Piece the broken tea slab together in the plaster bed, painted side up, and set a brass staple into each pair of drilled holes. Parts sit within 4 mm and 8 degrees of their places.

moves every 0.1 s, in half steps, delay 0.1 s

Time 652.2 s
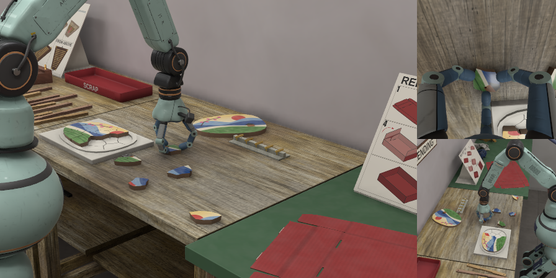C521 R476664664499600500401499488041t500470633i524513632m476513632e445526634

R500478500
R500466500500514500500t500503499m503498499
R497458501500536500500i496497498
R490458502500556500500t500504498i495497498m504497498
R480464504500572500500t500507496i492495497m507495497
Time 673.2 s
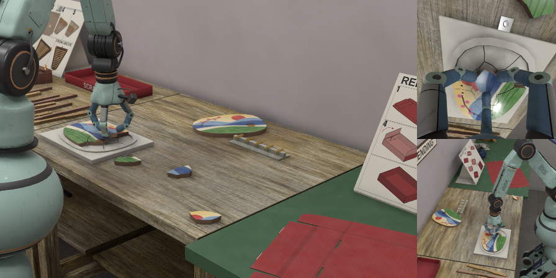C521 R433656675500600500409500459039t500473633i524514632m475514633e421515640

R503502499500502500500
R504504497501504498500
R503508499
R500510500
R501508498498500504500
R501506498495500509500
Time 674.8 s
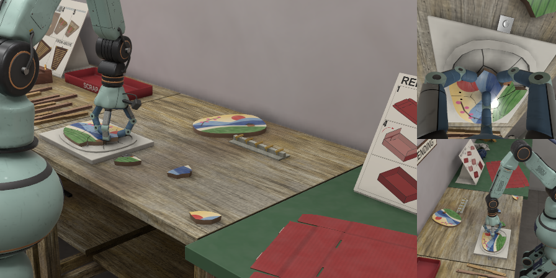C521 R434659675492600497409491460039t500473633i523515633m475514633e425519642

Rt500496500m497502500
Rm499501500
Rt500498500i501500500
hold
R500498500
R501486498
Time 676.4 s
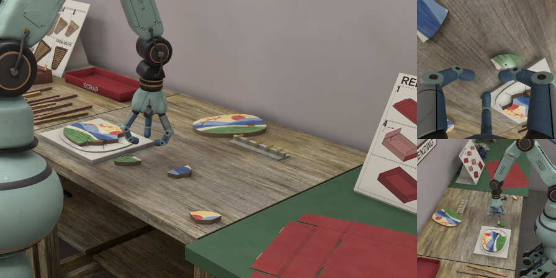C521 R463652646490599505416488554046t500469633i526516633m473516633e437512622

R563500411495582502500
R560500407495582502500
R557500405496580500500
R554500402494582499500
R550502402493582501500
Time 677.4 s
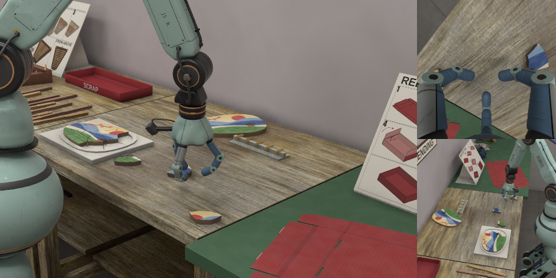C521 R490652595498600507548495588046t500469633i526516633m473516633e451513595

R527502397491580500500
R523512406493570501500
R516526419494560499500
R511530443494538499500
R506528465496518500500
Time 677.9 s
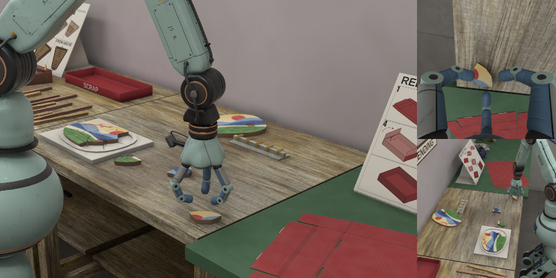C521 R497655568500600502593499536046t500469633i526516633m473516633e456517582

R504518484498506499500
hold
hold
hold
hold
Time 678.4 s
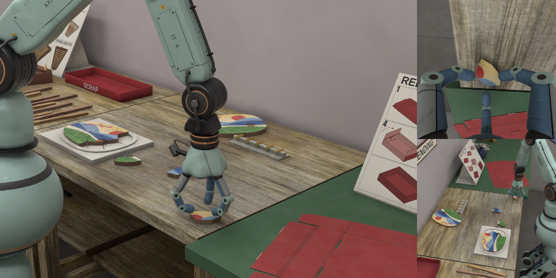C521 R498659563500600500596500528046t500469633i526516633m473516633e459520579

R500506500t500498501i502501501m499501501
R498512499
R500514500
R500516500
R500516500
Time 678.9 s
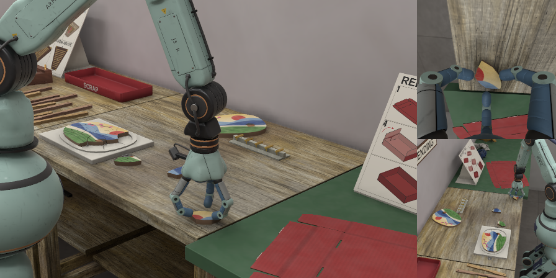C521 R498661563500600500596500529049t500467634i528517634m472516634e460522579

R499514502m499500500
hold
hold
hold
Rt500505499i496497499m504498499
hold
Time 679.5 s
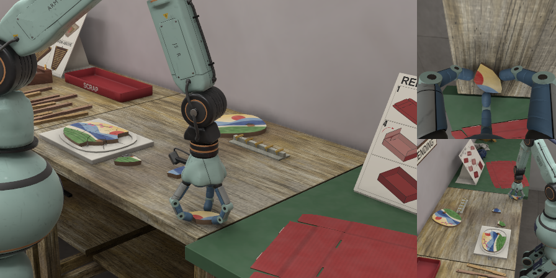C521 R498664564500600500596500529050t500467634i528517634m471516634e462524579

hold
Ri496498499m504498499
Rt500498500i497498498m503498498
Rt500500499i495497497m506497497
Rm505497497
Rt500504498i494497498m507497498
R501492498i494497499
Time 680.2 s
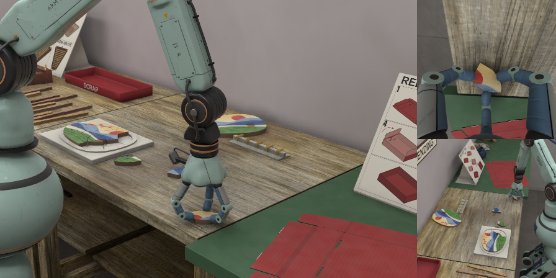C521 R498664564500600500596500529041t500470633i524513632m476513632e462524579

R501478498t500505498i493497498m507497498
R498460508500504500500i492496497m507496497
R493440523500510500500t500506497m508495496
R487442552500520500500i491495496m509495496
R476468588499530502500
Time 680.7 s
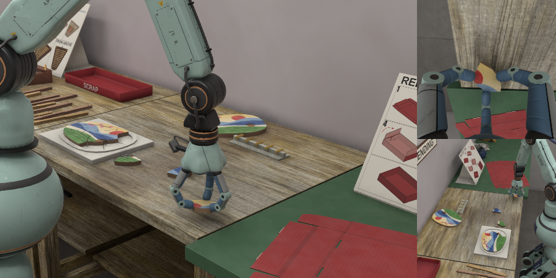C521 R497655566500600500597500525041t500470633i524513633m476513633e456518581

R467492613499536502500t500508497i490494495m511494495
R465498623502538501500
R461500622503538499500
R456500619502538501500
R453500620502538501500
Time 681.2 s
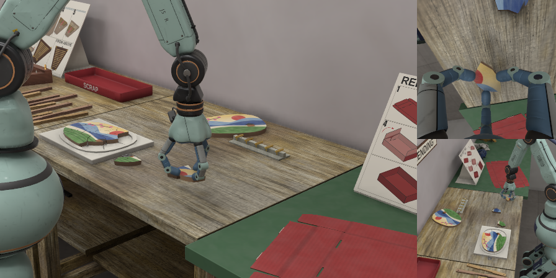C521 R490651592500600500600500496040t500470633i524513633m475513634e448512597

R451500619502538501500t500507497i491494495m510494495
R448500617502540501500
R444500615502540501500t500506497
R441500616503538499500i492494495m509495495
R439500613503538499500
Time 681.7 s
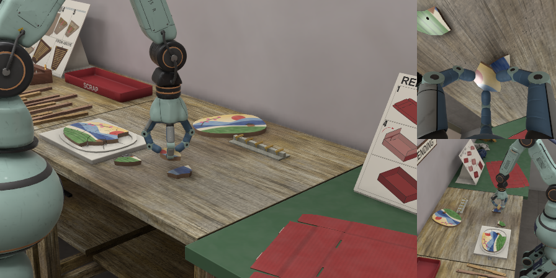C521 R475651627500600499590500457040t500470633i524513633m476513634e441510613

R435500611502538501500
R433500610502538501500
R432500609502540501500
R429502605502540501500
R431506597502536501500
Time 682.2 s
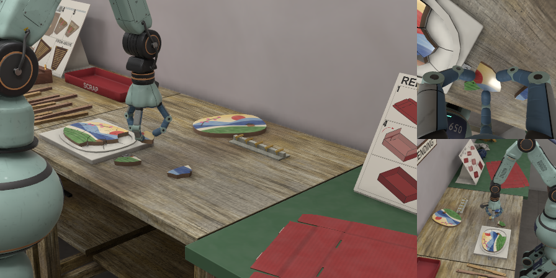C521 R458651657500600499569499428040t500470633i524513633m476513633e431511627

R441516582502528501500
R453522562502520501500
R469522538502510501500
R484516519
R495508506t500507496i492493496m509494495
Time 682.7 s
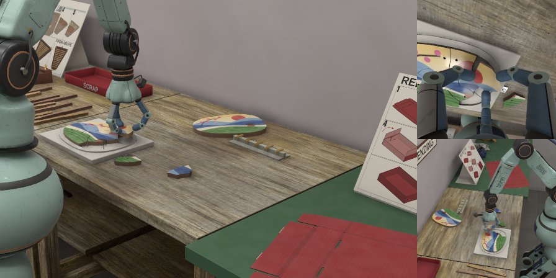C521 R443655676500600499551499414040t500470633i524513633m476513633e426516639

R499502502
hold
hold
hold
Rt500506497i492495495m509496495
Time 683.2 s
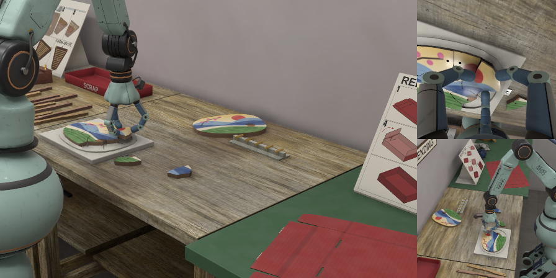C521 R443656677500600500551500414040t500470633i524512633m475512633e426517640

R503500499496498500500
R503504499
R502508501
R500508500
R498508499
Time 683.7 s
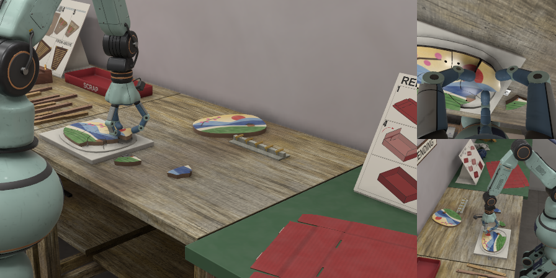C521 R443657677500600498551498414040t500470633i525511633m475512633e426518641

R498506499500500504500
R501506498502500510500
R501504498504500511500
R503504499504500511500
R503504499502500510500
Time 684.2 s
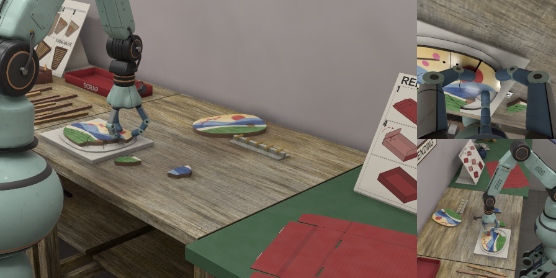C521 R443659677495600499551501414040t500470633i525511633m475512633e428519641

hold
hold
R500500500t500507497i490495495m510495495
hold
hold
hold
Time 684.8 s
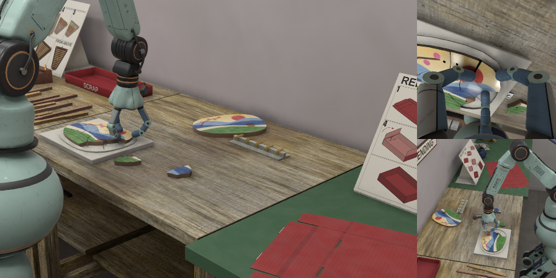C521 R443659677490600500551505414040t500470633i524512633m475512633e430520641

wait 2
R497500501499496497500
R497500501499492497500
R499500502500492500500
R500500500500494500500
R500500500500496500500
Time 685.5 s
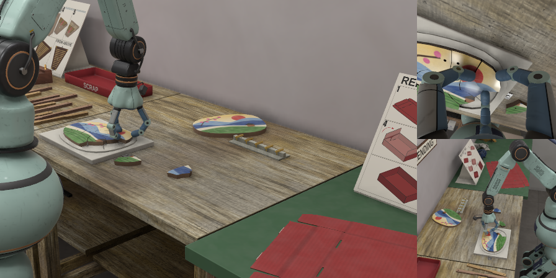C521 R443659677491600499555504417040t500470633i524512633m475512633e429520641

hold
hold
Rt500505498i493496497m508497496
Rt500502499i498499499m503499499
Rt500499500i501501500m499501500
Rt500496500i503502500m497502500
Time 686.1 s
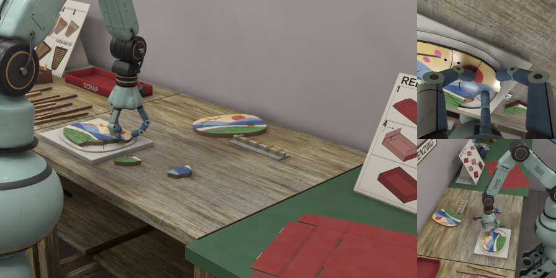C521 R443659677491600499556504418040t500470633i525512633m475512633e429520641

hold
Rt500499500i503502500m497502500
R500498500i501502500m499502500
R501486498m500502499
R502476492500496500500t500501500m501501499
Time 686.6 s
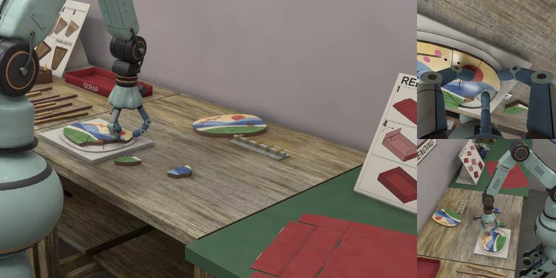C521 R443658677491600499556504418047t500468633i528514633m472514633e429520641

R505472485502478501500
R507476477502458501500
R512484468502440501500
R512492463502428501500
R513496462502422501500
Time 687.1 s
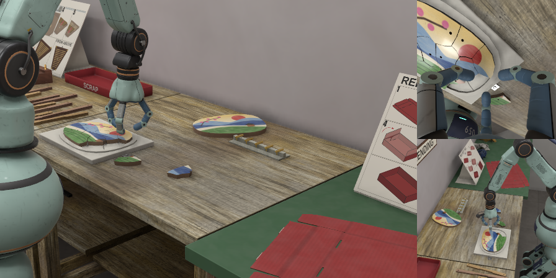C521 R444653672491600498578506437046t500469633i527515633m473515633e428515635

R511500461502422501500
R511500461502420501500
R509500460503420499500
R509500460504422500500
R507502459504422500500
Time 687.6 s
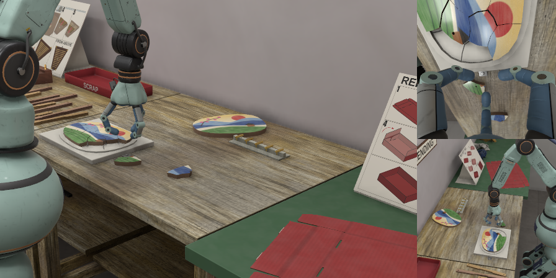C521 R447652661494600495600507507046t500469633i527515633m473515633e429513631

R507504459503422499500
R506506461504422497500
R507512463505422498500
R506518465505422498500
R504520470504432497500
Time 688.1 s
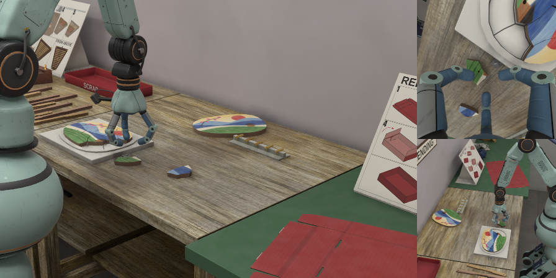C521 R449654649498600497563503578046t500469633i527515633m473515633e430511627

R500520478503444499500
R501518485503462499500
R502514487503478499500
R501508494500490500500
hold
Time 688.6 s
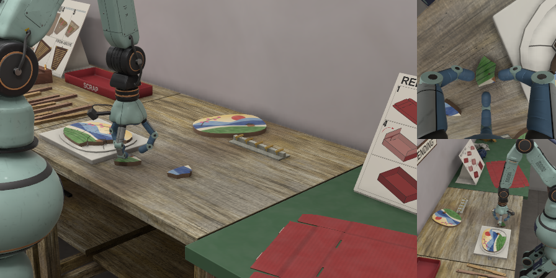C521 R450659644500600500528500596046t500469633i527515633m473515633e434513627

R500500500500500500500
hold
hold
R502506501i500501500m500501500
R503512499
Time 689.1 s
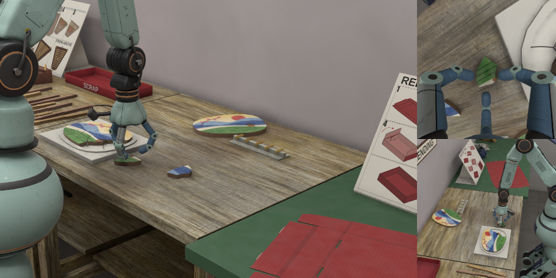C521 R450659644500600500528500596046t500469633i527515633m473515633e434513627

R503514499
R500514500
R500514500
R500512500
R500508500
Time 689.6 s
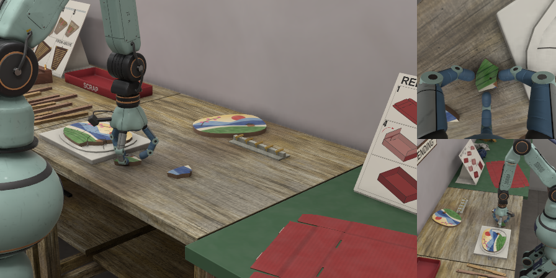C521 R450663644500600499528501596047t500469633i527516633m473516633e437516629

hold
R500500500
hold
Rt500504500i495497500m504497500
hold
Rt500503500m504497500
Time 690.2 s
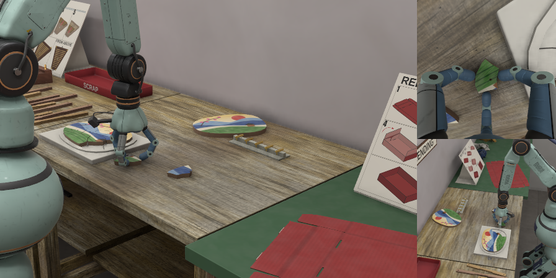C521 R450664644500600500528500596045t500469633i527515633m473515633e437517630

Ri499499499m501500500
Rt500504498i496497497m504498498
Rt500505498i495497497
Rm505497497
Rt500506498i494496497
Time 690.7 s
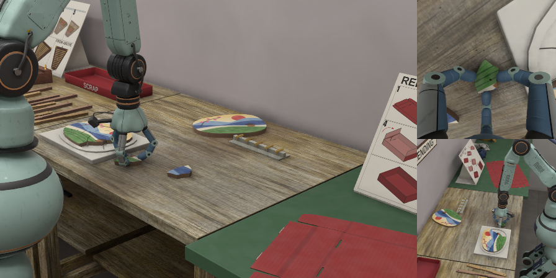C521 R450664644500600500528501596039t500472633i524514633m476514632e437517630

R500498500i493495497m506496497
R500486500t500507497i493494496
R497470501i493494496m507495496
R488448510501510498500
R475436523500520500500t500508496i493493496m507495496
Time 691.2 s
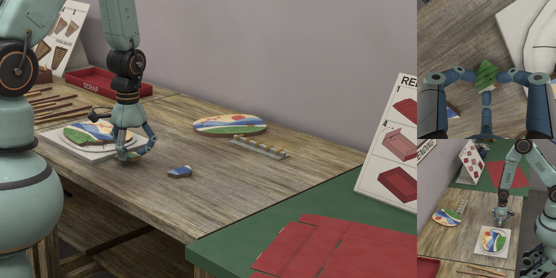C521 R450661644500600500528500596038t500472633i522515633m477514632e435514628

R443454547500528500500t500509496i493492495m508494496
R413482566500532500500
R409506561499530502500
R419520549499526502500t500509495
R444524530501518503500
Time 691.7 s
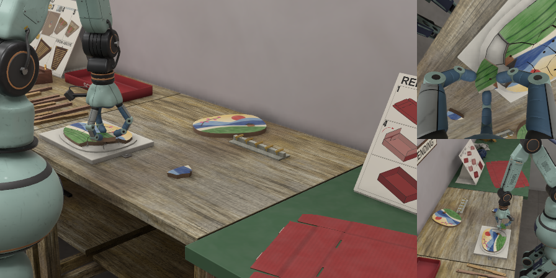C521 R432652658501600499553501585038t500472634i522514632m477514632e421508629

R467522517502510501500
R486514506
hold
Ri494491496m507494496
hold
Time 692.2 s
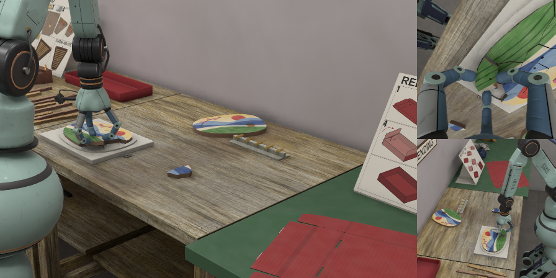C521 R425656661500600499559500581038t500472633i522514632m477514632e419511635

hold
R500500500498502504500
R503502499499504506500
R503506499499504506500
R502508501i495491496m506494496
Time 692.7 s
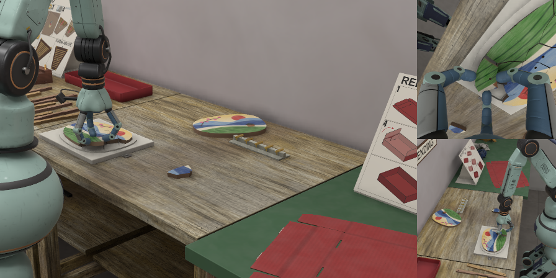C521 R426656661497600499560502580038t500472634i522514633m478514632e420511635

R499510502
R499508502502502501500
R499506502504502502500
R499504497508500502500
R498504499513498502500t500510494m505493497
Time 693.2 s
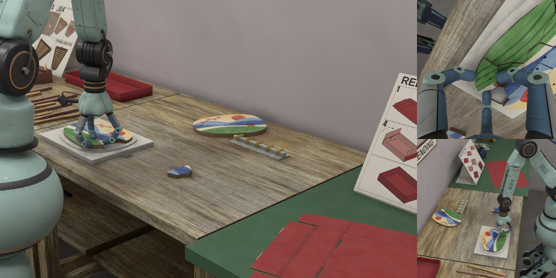C521 R425659661496600500561502579038t500471634i522514633m478514632e421513637

R500504500514500503500
R501504498
R503502499504500500500
hold
R500498500500500500500
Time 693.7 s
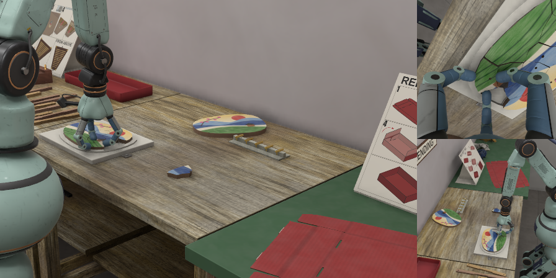C521 R426660661495599509561496579038t500471633i522514633m478513632e423513636

hold
hold
hold
Rt500505497i498496498m502497498
Rt500499500i499500500m501500500
Rt500498500i502501500m498501500
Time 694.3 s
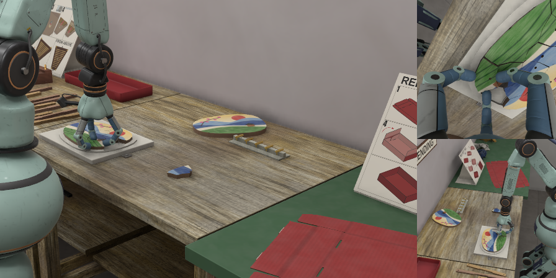C521 R426659661495599509561496579038t500471633i522514633m478513632e423513636

Rt500496500i504502500m496502500
Rt500497500
Rt500499500i503502500
R501494498i502501500
R504482497t500501499i501500500
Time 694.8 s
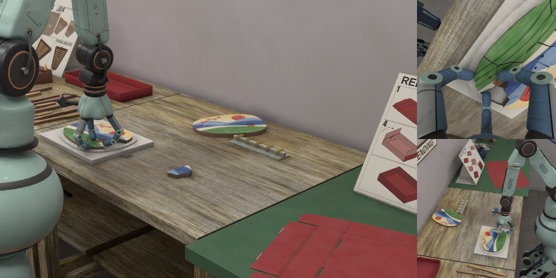C521 R426659661495599509561496579045t500468633i526516633m474515633e423513636

R516472495500510500500m499500500
R538468492499526502500
R557474484499546502500
R571488480499564502500
R578498474498574504500
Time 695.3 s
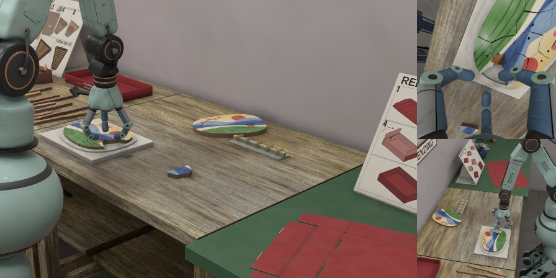C521 R435652658496599510579497561046t500469632i527516633m473515633e423508628

R579502468498576504500
R578500465498574504500
R575500462496574503500
R573502456495576502500
R570502455495576502500
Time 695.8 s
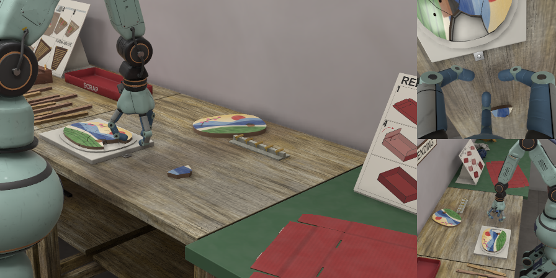C521 R454652650498600510600502500046t500469632i527516633m473515633e432509622

R567500451496576504500
R566500448494576504500
R565502443492576503500
R560504443493574501500
R552510446495570502500
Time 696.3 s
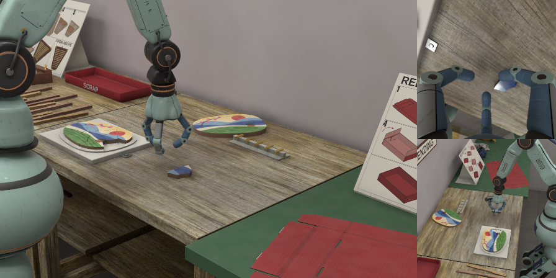C521 R473652636500600505575503434046t500469632i527516633m473515633e440511616

R541520454495560502500
R530526463495544502500
R522524475496524500500
R512518486498512499500
hold
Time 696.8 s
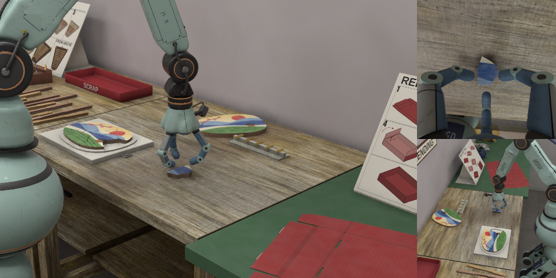C521 R484658624499600500535501406046t500469632i527516633m473515633e449516613

hold
R500500500
hold
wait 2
R500506500t500497503i503502503m497502503
R500512500
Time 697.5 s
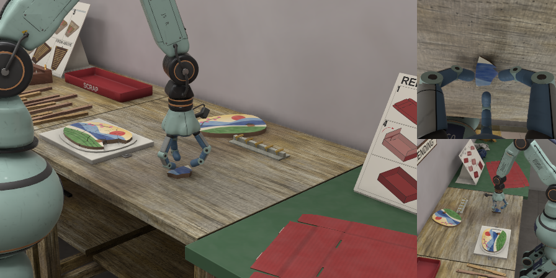C521 R484659624500600501534501406046t500469632i527516633m473515633e450517613

R500516500t500498502
R500518500
R498518499
R500514500498500499500
R500508500
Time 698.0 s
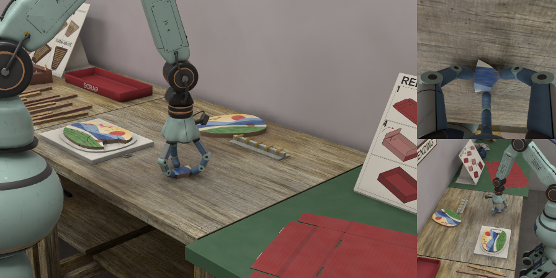C521 R484663624500600500534500406052t500466635i529517636m470517635e452520614

hold
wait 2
Rt500506498i496498497m504498497
hold
Ri497498497
Rt500497500i501500500m499500500
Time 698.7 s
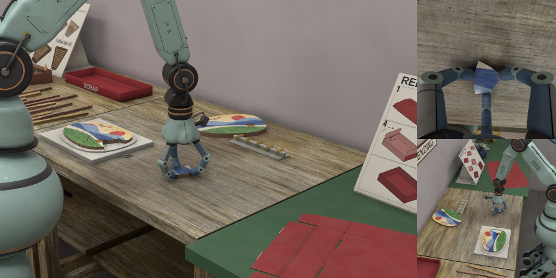C521 R484664624500600500534500406047t500470634i527517634m472516634e453521614

Rt500499500i497497499m503498499
Rt500503498i493495497m507496497
Rt500506498i491494496m509495496
Rt500506498
Rt500508496i491495495m509495496
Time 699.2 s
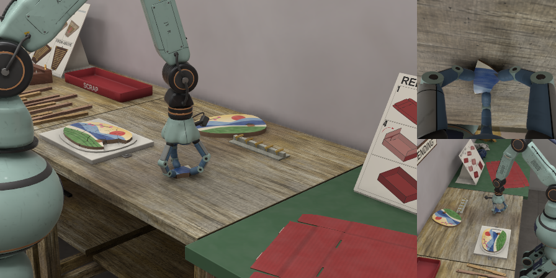C521 R484664624500600500534500406044t500469634i526515633m475514632e453521614

hold
R500492500
R500480500t500507496
R499464502500490500500
R498452504500470500500
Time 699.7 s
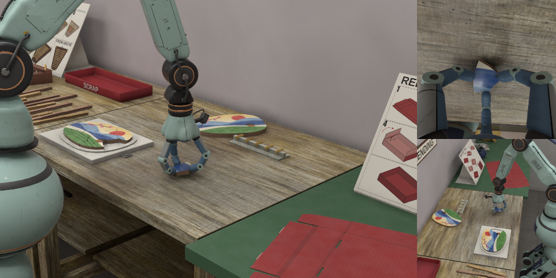C521 R484661624500600500535500406043t500470633i525516633m475514633e452519614

R491452513499448502500
R481462529499432502500
R473478540500426500500
R466490546500424500500i493493496
R463498546500422500500
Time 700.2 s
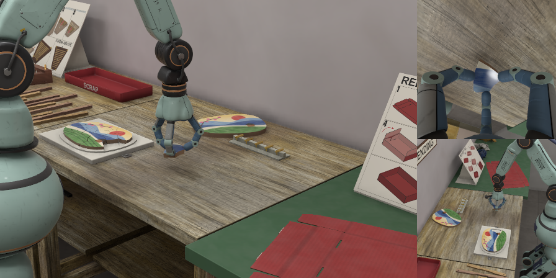C521 R479651631500600499580500440043t500470633i525516633m475514633e443512614

R464500545500422500500
R462500544499422502500
R461500543501424503500
R459500542501424503500
R460500540500424500500
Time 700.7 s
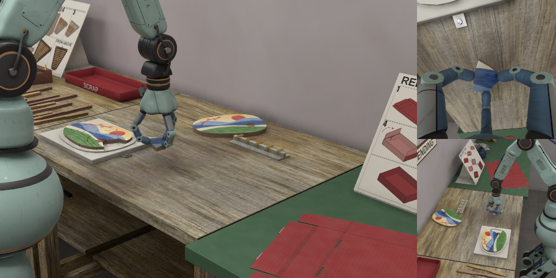C521 R469651643500600499600500510043t500469633i525515633m475514633e437511620

R458500539500422500500
R456500538502424501500
R456500538501424503500
R455498536499422502500
R453500535500422500500
